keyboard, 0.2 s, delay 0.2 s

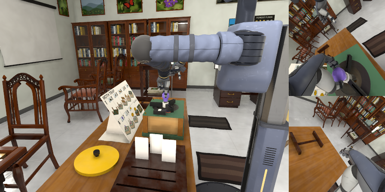R 232 261 1299, -5 100 -1, -30 0 95, 96, tips 14 -27 114, 21 121 115, 4 122 115, -12 122 112, -28 115 94. L 125 305 999, 0 100 0, -9 0 -100, 36, tips 14 -22 124, 24 -72 125, 6 -73 125, -10 -42 56, -22 -41 51. Base. Camera 501, -1 30 95, 100 2 0

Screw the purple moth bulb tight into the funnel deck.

L> r1 e14 x15
